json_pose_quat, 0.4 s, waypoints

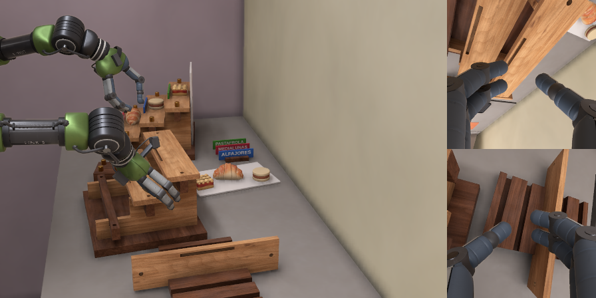R 428 -171 169, 65 -5 -76, 31 -89 33, 21, tips 0 -20 146, 12 18 146, -12 18 146. L 376 145 306, 40 -21 -89, 82 51 25, 30, tips 0 24 145, 12 -23 147, -12 -23 147. Base. Camera 308 -1334 753, 19 91 -37, 98 -21 0
{"right": {"position": [0.428, -0.171, 0.169], "rotation": [0.104, 0.915, 0.205, 0.333], "gripper": 0.021, "thumb": [0.000, -0.020, 0.146], "index": [0.012, 0.018, 0.146], "middle": [-0.012, 0.018, 0.146]}, "left": {"position": [0.376, 0.145, 0.306], "rotation": [0.232, 0.494, 0.838, 0.011], "gripper": 0.030, "thumb": [0.000, 0.024, 0.145], "index": [0.012, -0.023, 0.147], "middle": [-0.012, -0.023, 0.147]}, "base": [0.000, 0.000, 0.000]}

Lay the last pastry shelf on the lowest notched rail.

{"right": {"position": [0.466, -0.261, 0.124], "rotation": [-0.054, 0.951, 0.049, 0.300], "thumb": [0.000, -0.020, 0.145]}, "left": {"position": [0.377, 0.145, 0.306], "middle": [-0.012, -0.023, 0.146]}}
